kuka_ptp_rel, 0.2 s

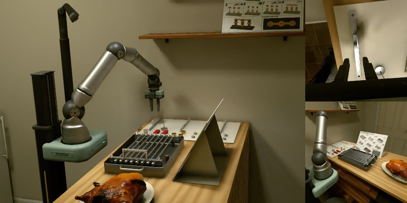R joints -36 35 30 94 -20 56 -17, 336 461 108, 0 0 -100, 100 -1 0, 30. Torso joints 496. Base. Camera 1052 -1711 690, -31 92 -23, 95 31 -4

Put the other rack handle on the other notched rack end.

PTP_REL {A1 -0.09, A2 0.17, A3 -0.08, A4 0.05, A5 -0.10, A6 -0.21, A7 0.09}
